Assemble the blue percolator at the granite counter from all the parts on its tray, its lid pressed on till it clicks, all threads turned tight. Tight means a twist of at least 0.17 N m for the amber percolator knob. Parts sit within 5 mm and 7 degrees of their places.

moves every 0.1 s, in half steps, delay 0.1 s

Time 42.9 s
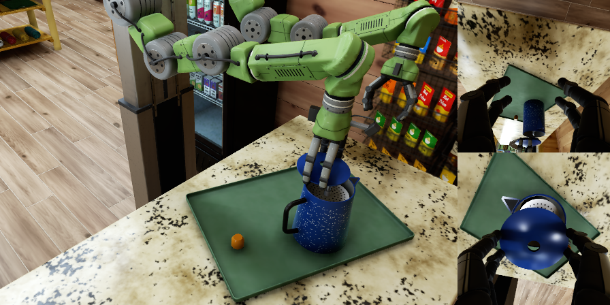C536 R558634418499600501453500412104t519440648i518560648m482560648r482440648e497585464 L615637487479594473579500438077t518547647i518454647m482454647r482546647e565601544

R507510489
R503506495
R500502498
hold
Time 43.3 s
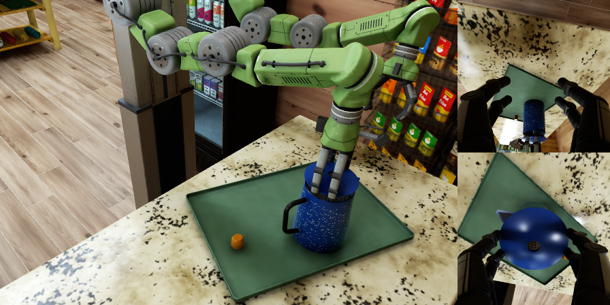C536 R561637414500600500453500412104t519440648i518560648m482560648r482440648e500584462 L614636487479594473579500438077t518547647i518454647m482454647r482546647e565601544

hold
hold
hold
hold
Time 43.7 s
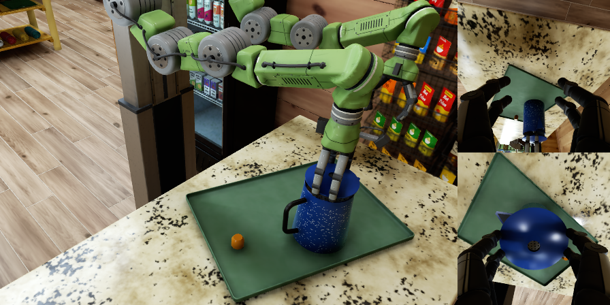C536 R561637414500600500453500412104t519440648i518560648m482560648r482440648e500585461 L615637487479594473579500438077t518547647i518454647m482454647r482546647e565601544

R495498505
hold
hold
hold
R494504503499500496500
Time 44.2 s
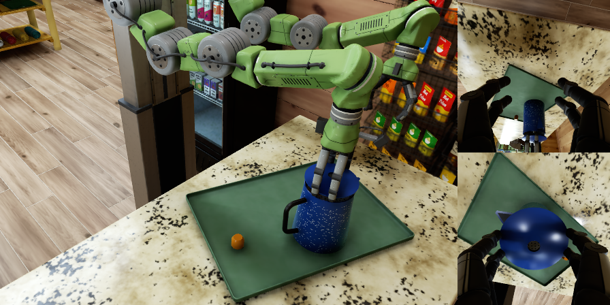C536 R561637414500600500453500412104t519440648i518560648m482560648r482440648e500585462 L614637487479594473579500438077t518547647i518454647m482454647r482546647e565601544

R494510503497500494500
R494514503
R494512503500500498500
R494510503
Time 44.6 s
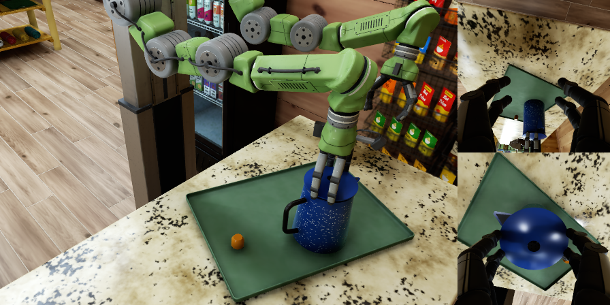C536 R561640414503600499453500412104t519440648i518560648m482560648r482440648e498589463 L614636487479594473579500438077t518547647i518454647m482454647r482546647e565601544

R496508503
hold
hold
hold
R496506503t499534499i501448495m501448495r501551495
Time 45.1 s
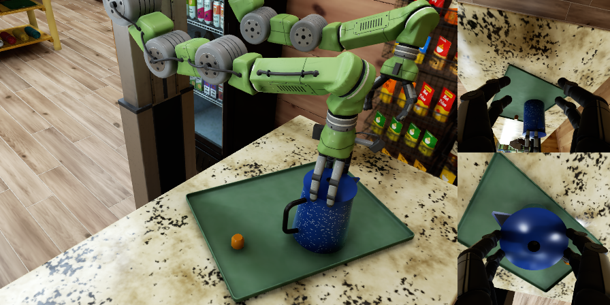C536 R561641414503600499453501412104t519440648i518560648m482560648r482441648e498590462 L614636487479594473579500438077t518547647i518454647m482454647r482546647e565601544

R496508503t500537498i501444493m501445493r501554493
R496512503i501443493m501444493r501555493
R496516503t499538498i501443493m501444493r501555493
R496518503
R496520501
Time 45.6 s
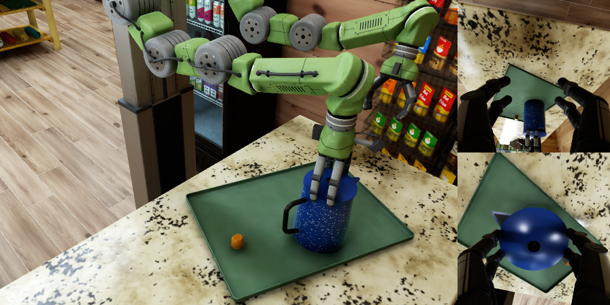C536 R561642415503600499453500412103t519441648i518560648m482559648r482441648e498590462 L614636487479594473579500438077t518547647i518454647m482454647r482546647e565601544

R496520501
hold
hold
R496514503t499532499i501451496m501452496r501548496
R496510503t499528500i501457498m501457498r501542498
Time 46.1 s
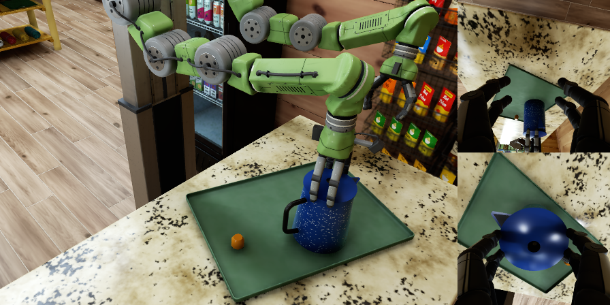C536 R561642414503600499453500412103t519441648i518560648m482559648r482441648e498590462 L614636487479594473579500438077t518547647i518454647m482454647r482546647e565601544

R496504503t499525500i501461499m501461499r501538499
R496500503t499523501i501464500m501464500r501535500
R496498503t499522501i501466500m501466500r501533500
R496496503t499521501i501467500m501468500r501532500
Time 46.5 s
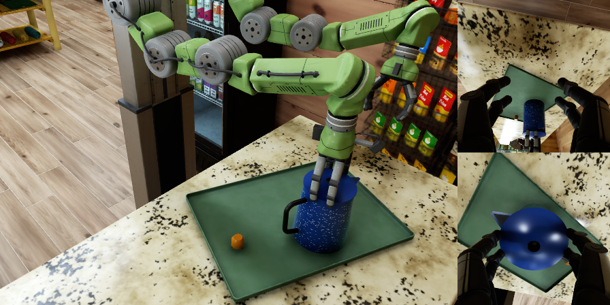C536 R561642414503600499453501412104t519440648i518560648m482560648r482441648e498590462 L614637487479594473579500438077t518547647i518454647m482454647r482546647e565601544

Ri501467501m501468501r501531501
R496496503i501467501m501468501r501531501
Ri501467501m501468501r501531501
Ri501466500m501467500r501533500
Rt499522501i501465500m501466500r501534500
Ri501465500m501466500r501534500
Ri501465500m501466500r501534500
Ri501465500m501466500r501533500
R496498503t499517501i501474501m501474501r501525501
Rt500506501i500491501m500491501r500508501
R496500503t500499500i500501500m500501500r500499500
Rt500499500i500501500m500501500r500499500
Rt500498500i500502501m500502501r500499501
Rt500498500i500502501m500502501r500498501
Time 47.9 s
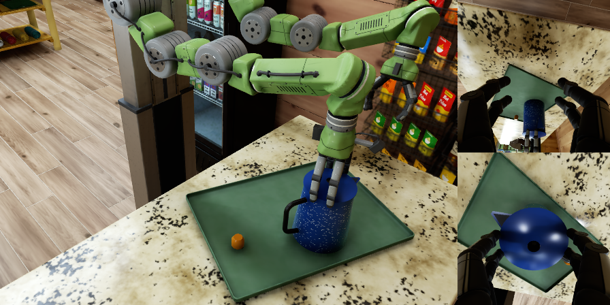C536 R561642415503600499453501412109t519438648i518563648m482562648r482438648e498590463 L614636487479594473579500438077t518547647i518454647m482454647r482546647e565601544

Rt500493499i500506500m500506500r500494500
Rt500493499i500506499m500506499r500493499
hold
Ri500501499m500502499r500498499
Ri500501499m500501499r500499499
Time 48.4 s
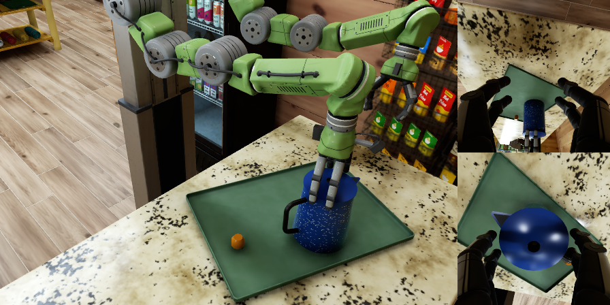C536 R561642415503600499453501412122t519431647i518569648m482568648r482431648e498590463 L614636487479594473579500438077t518547647i518454647m482454647r482546647e565601544

hold
Ri500501499m500501499
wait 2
R496488501 Lt500495500i500505500m500505500r500495500
R496478501
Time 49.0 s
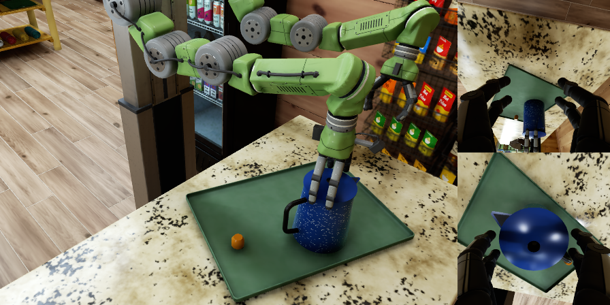C536 R561642415503600499453501412124t519430647i518570647m482570647r482431647e498590463 L614636487479594473579500438077t518547647i518454647m482454647r482546647e565601544

R492472501
R486472500t500503500i500498500m500497500r500502500 Lt500499500i500501500m500501500r500499500
R469472494t500509500i500492500m500492500r500507500 Lt500490499i500514498m500514498r500486498
R452474491t500512500i500488500m500488500r500511500 Lt500498500i500502500m500502500r500498500
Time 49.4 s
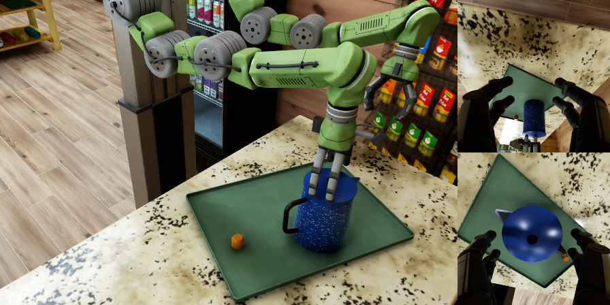C536 R559636414503600499453500412121t519432647i518568647m482568647r482432647e498587462 L615636487479594473579500438068t518542647i518458647m482458647r482542647e565601544

R439482486500504502500t500510500i500489500m500488500r500510500 Lt500491499i500512499m500512499r500488499
R433490485t500507500i500489500m500489500r500510500 Lt500503500i500495500m500495500r500505500
R431498484500504502500t500505500i500489500m500488500r500510499 Li500496500m500496500r500504500
R431504484502504502500t500505500i500489500m500488500r500510500
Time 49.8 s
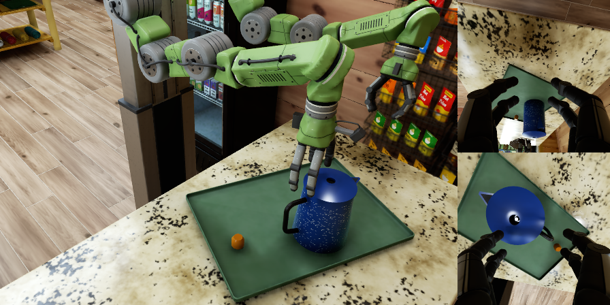C536 R547633411503600499451500413094t519444647i518555647m482554647r482444647e490588463 L614636487479594473579500438055t518536646i518465646m482465646r482535646e565601544

R435512485502504502500t500506500i500489500m500488500r500511500
R437516485500504502500t500507500i500489500m500488500r500512500
R437522485500504502500t500508500i500488500m500488500r500511500
R439528484500504502500t500508500i500488500m500488500r500511500
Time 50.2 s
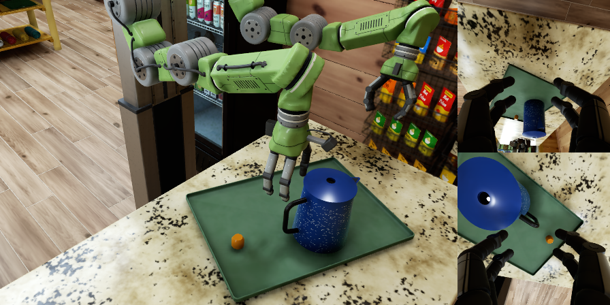C536 R533636407502600499449500414074t519452647i518541647m482540647r482458647e482591463 L614636487479594473579500438063t518540646i518461646m482461646r482539646e565601544

R443534486500504502500t500509500i500489500m500495500r500512500
R448540487500504502500t500508500i500495500m500495500r500505500
R454548490500504502500t500511500i500496500m500497500r500505500
R460552491500504502500t500503500i500494499m500493499r500506499
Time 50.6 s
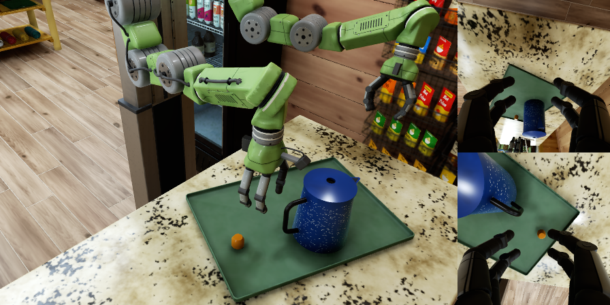C536 R521644403501600500446500416053t519462647i518531647m482531647r482468647e475597463 L614636487479594473579500438063t518540646i518461646m482461646r482539646e565601544

R467556495500504502500t500514497i500477493m500477493r500524493
R473560496500504500500t500504500i500499500m500499500r500501500
R479562497500504500500t500508499i500494499m500494499r500507499
R486560498500504500500t500499501i500512503m500512503r500489503
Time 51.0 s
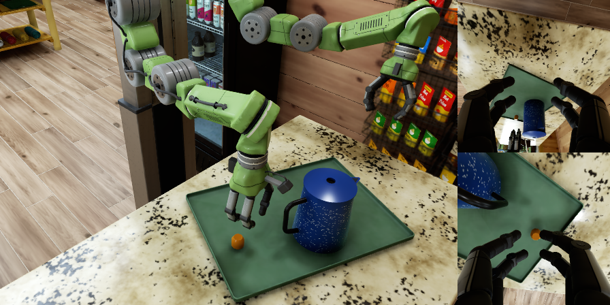C536 R515657401501600500443500418031t519472646i518520645m482520644r482480645e471605464 L614636487479594473579500438063t518540646i518461646m482461646r482539646e565601544

R492548501
R494532501
R496522503
R498512502t500499500
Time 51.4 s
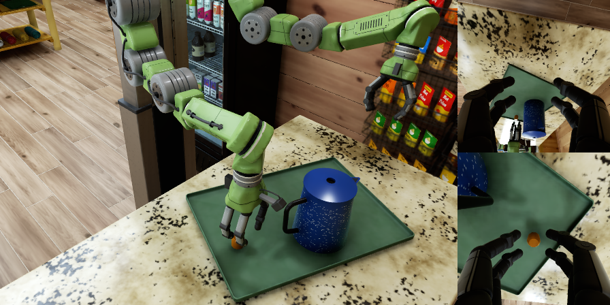C536 R513667401500600500442500418040t519472646i518528647m482528646r482472647e469611465 L614636487479594473579500438063t518540646i518461646m482461646r482539646e565601544

hold
hold
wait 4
R500500502
hold
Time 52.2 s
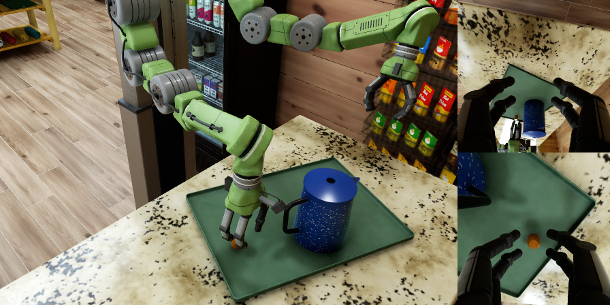C536 R513668401500600500442500418042t519471646i518529647m482529646r482471647e469612465 L614636487479594473579500438063t518540646i518461646m482461646r482539646e565601544

hold
hold
R498506502
R498516502
R500524502
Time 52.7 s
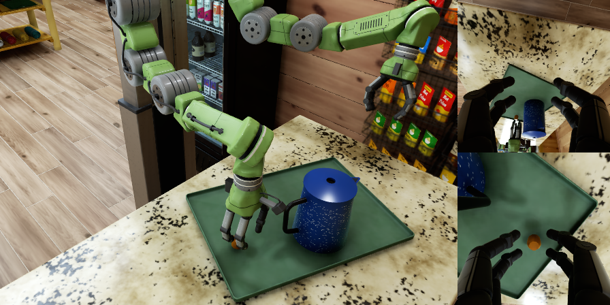C536 R514669401500600500442500418042t519471646i518529647m482529646r482471647e469612465 L614636487479594473579500438063t518540646i518461646m482461646r482539646e565601544

R500528502
R498526502
R498520502t500502500i500497500m500498500r500503500
R498512502t500504500i500495500m500495500r500505500
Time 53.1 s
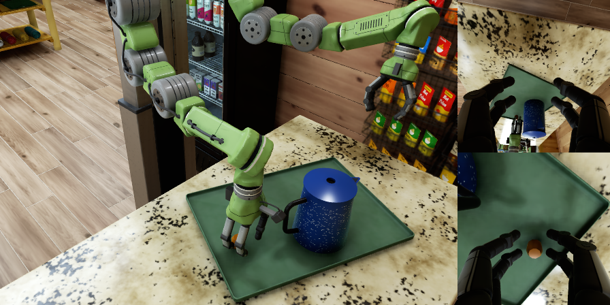C536 R514675401500600500442500418042t519471646i518529647m482529646r482471647e470615465 L614636487479594473579500438063t518540646i518461646m482461646r482539646e565601544

R498506502t500504500r500505500
R498502502t500504500i500495500m500495500r500505500
Rt500504500i500496500m500496500
Rt500508498i500488497m500488497r500512497
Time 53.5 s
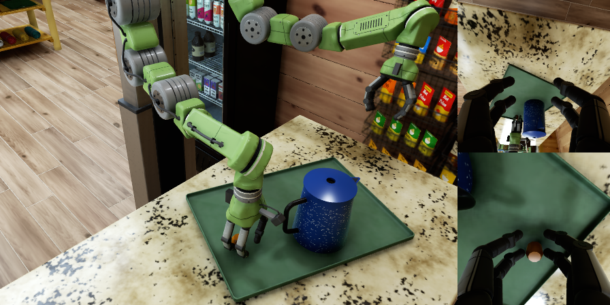C536 R514677401500600500442500418032t519476646i518523647m482524646r482477647e469616465 L614636487479594473579500438063t518540646i518461646m482461646r482539646e565601544

Rt500519493i500473489m500473489r500527489
Rt500523490i500467483m500466483r500535482 L496498501
R498488502t500495503i500508503m500500501r500499501 L489498493
R498472502t500487505 L478500485
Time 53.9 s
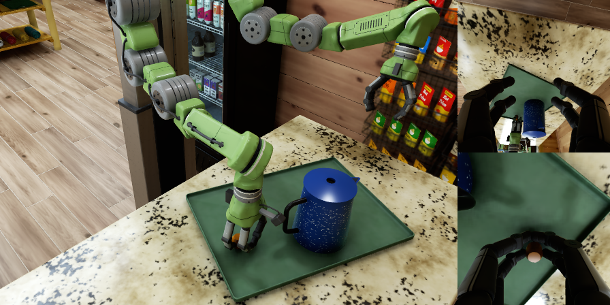C536 R514677401500600500442500418000t519491641i518502639m482521646r482480646e469616465 L614636486479594473579500438063t518540646i518461646m482461646r482539646e565601544

R498448502500496500500i500518507 L460500471498494502500
R498426502500494502500 L443502458495488505500
R505408503500492500500 L437502452491480505500
R515400506500490500500r500501499 L432502451487472508500
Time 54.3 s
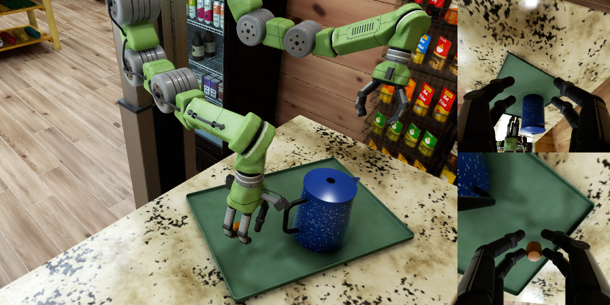C536 R514664401500600500445500417025t519479646i518520646m482523647r482477648e470611465 L605637478479593469583500444063t518540646i518461646m482461646r482539646e561605542

R532402510500488502500m500498499 L434502451485468508500
R550408513500488502500 L437504452485468508500
R569424516502488500500m500497499r500502499 L437504452483468508500
R582440521502490500500 L436504450483468506500
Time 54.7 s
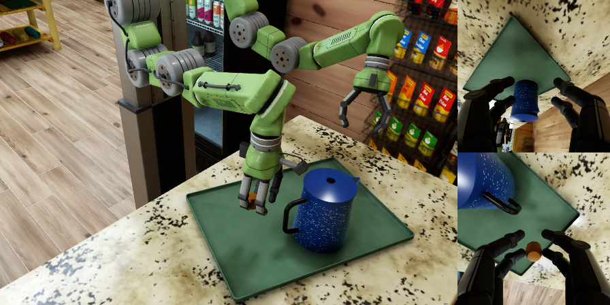C536 R523644403500600500453500412026t519479646i518521646m482522647r482477647e475598463 L591638466484588455594499465063t518540646i518461646m482461646r482539646e552618541

R590452524500490500500r500503499 L434504451484470504500
R592458523498488498500 L434502451484470504500
R592464525500488498500e565468489 L434502451482468505500e476522499
R594470525500490498500r500503499e569470488 L434502451482468503500e448536505
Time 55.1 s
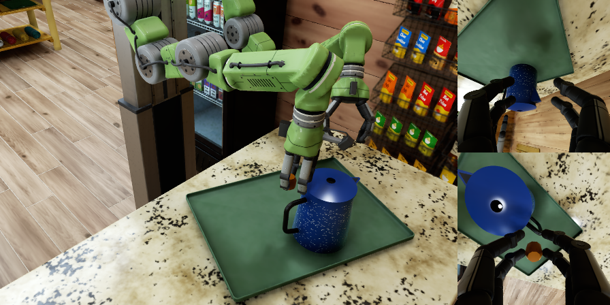C536 R543634407499600500460500408026t519479646i518521646m482522647r482478647e487587461 L577638454493581442599500488063t518540646i518461646m482461646r482539646e541628541

R588478522500492498500m500497499 L432504451482468501500
R574486520500494498500 L434504451482468501500
R553498515r500503499 L437502452482470499500
R532510510r500504499 L441502458484472498500
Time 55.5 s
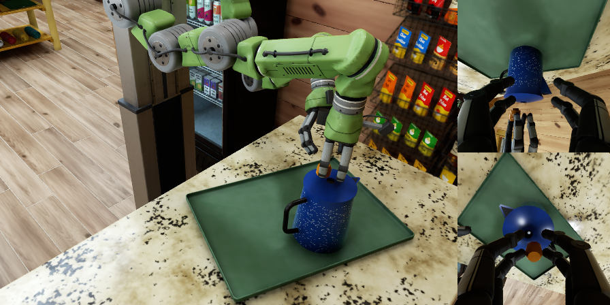C536 R561630412499600501466500406026t519478646i518521646m482522647r482478646e500580459 L564639443508573432599500512063t518540646i518461646m482461646r482539646e529635542

R515510506m500497499 L453500468488478500500
R507506503 L469500478494486499500
Rm500496499 L482502488496492499500
L491500495
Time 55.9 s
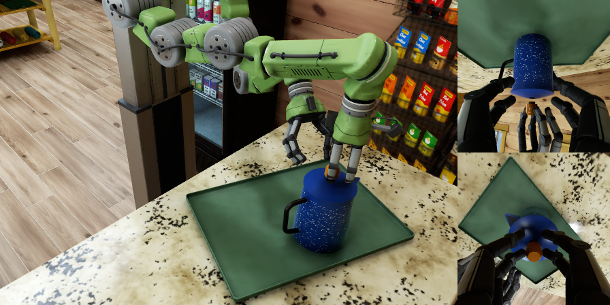C536 R565632413500600501466501406026t519478646i518521646m482522647r482478646e504579459 L555639436519568429597500526063t518540646i518461646m482461646r482539646e521638542

L496500501498498500500
R499498504
Rr500505499
Rr500505499
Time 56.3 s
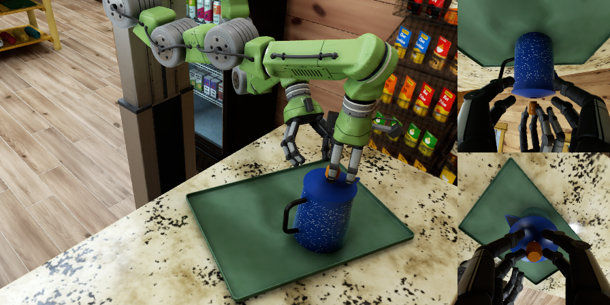C536 R565632413500600500465500406026t519478646i518521646m482522647r482478646e504579459 L555640435520567429596500528063t518540646i518461646m482461646r482539646e520639542

Rr500505500 L498498502
Rm500495499
hold
R495498505
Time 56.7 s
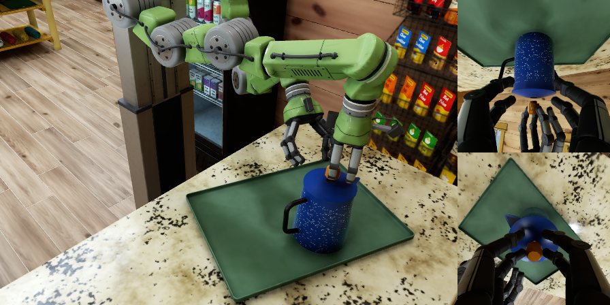C536 R565632413500600500465500406026t519478646i518521646m482522647r482478647e504579459 L555640435520567429596500527063t518540646i518461646m482461646r482539646e520639542

hold
hold
Rr500505498
Rm500495499
R497502505 L499500496
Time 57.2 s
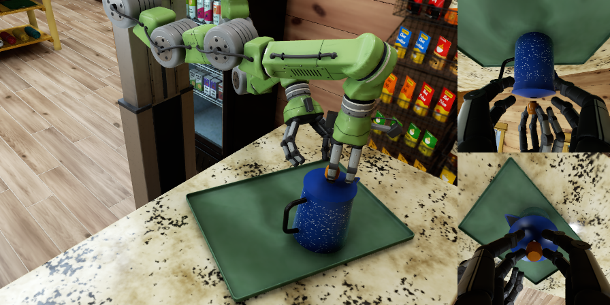C536 R565632413500600500465500406026t519478646i518521646m482522647r482478647e504579459 L555640435520567429596500527063t518540646i518461646m482461646r482539646e520639542

R497506505r500505498 L504504485
R497510505m500494499 L507506475
R498510502 L509508464
R498508502 L507512467
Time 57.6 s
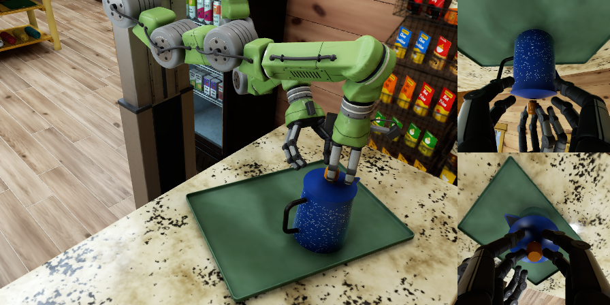C536 R565633413500600500465500406026t519478646i518521646m482522647r482479647e504580460 L556641432520567429596500527063t518540646i518461646m482461646r482539646e521638540

R496506503 L504514483
L500512498
L498512502
R497502505 L498514502
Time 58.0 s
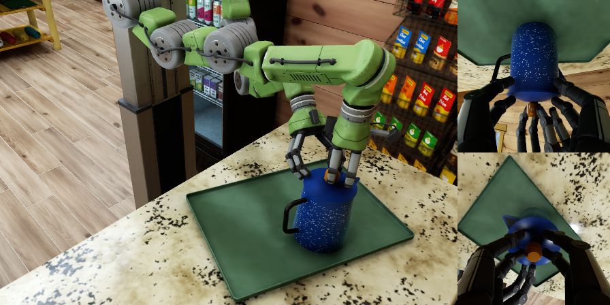C536 R565635413500600500465500406026t519478646i518521646m482521647r482478647e504581459 L557643427521567428596500527063t518540646i518461646m482461646r482540646e522636537

Rm500495498
Rr500506499
Lr500501501
Lm500499501
R496502501500512500500t500501500i500498500m500496499r500504499
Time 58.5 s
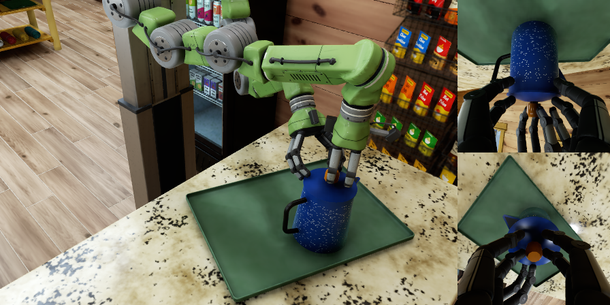C536 R565635413500600500465500406026t519478646i518521646m482522646r482479647e504581459 L557643427521566428596500527063t518540646i518461646m482461646r482540646e522637537

R494502499500534500500t500507498i500490497m500488497r500511497
R491502495500562500500t500513496i500481493m500480493r500519493
R487502492500590500500t500515494i500479491m500475490r500524490 Lr500501501
R485502492500606500500t500495502i500508503m500499500r500501500 Lm500498500
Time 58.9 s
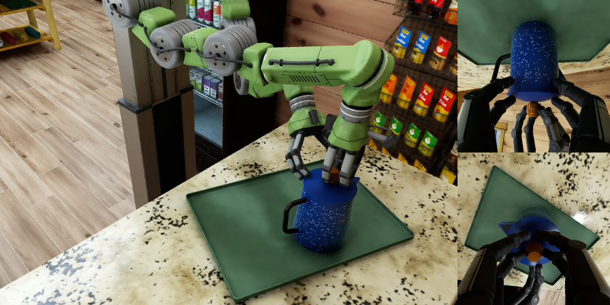C536 R564635412500600500436500423005t519487644i518509642m482521646r482479646e504583459 L557643427521566428596500527063t518540646i518461646m482461647r482540646e522637537

R481502495500610500500 L498514502
R479502497500610500500
R480502499500610500500m500498500
R480502503500610500500
